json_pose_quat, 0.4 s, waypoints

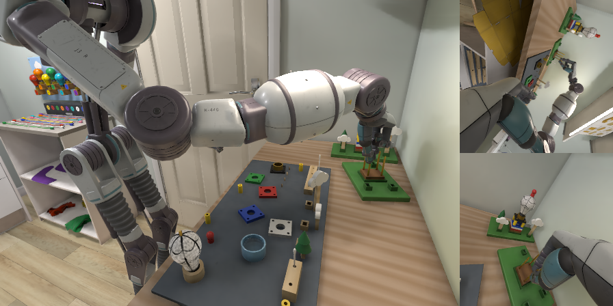R 852 28 100, 7 7 -100, 69 72 9, 0, tips 21 47 153, 25 67 155, 9 56 78. L 319 127 146, 30 -72 62, -69 29 66, 119, tips 21 14 152, 30 -130 154, 6 -130 154. Base. Camera 632 -689 415, -26 88 -40, 96 25 -7
{"right": {"position": [0.852, 0.028, 0.100], "rotation": [0.018, 0.373, 0.927, 0.043], "gripper": 0.000, "thumb": [0.021, 0.047, 0.153], "index": [0.025, 0.067, 0.155], "middle": [0.009, 0.056, 0.078]}, "left": {"position": [0.319, 0.127, 0.146], "rotation": [0.802, 0.432, -0.037, 0.411], "gripper": 0.119, "thumb": [0.021, 0.014, 0.152], "index": [0.030, -0.130, 0.154], "middle": [0.006, -0.130, 0.154]}, "base": [0.000, 0.000, 0.000]}

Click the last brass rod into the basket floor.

{"right": {"position": [0.852, 0.028, 0.092], "thumb": [0.022, 0.054, 0.151], "index": [0.026, 0.060, 0.153]}, "left": {"thumb": [0.022, 0.014, 0.152]}}
